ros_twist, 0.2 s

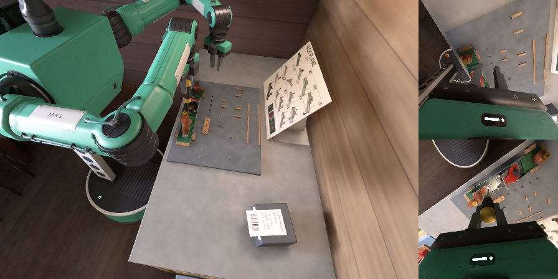R 446 118 226, 0 0 -100, 20 98 0, 28. L 497 342 194, 0 0 -100, 94 -35 0, 27. Base. Camera 694 -435 716, -15 57 -81, 95 31 4

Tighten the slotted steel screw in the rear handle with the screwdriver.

right_twist: {linear: {x: 0.001, y: 0.003, z: -0.009}, angular: {x: 0.00, y: 0.01, z: 0.62}}
right_gripper: {position: 0.000}
left_twist: {linear: {x: 0.000, y: 0.000, z: 0.000}, angular: {x: 0.00, y: 0.00, z: 0.00}}
left_gripper: {position: 0.027}
cmd_vel: {linear: {x: 0.000, y: 0.000}, angular: {z: 0.00}}
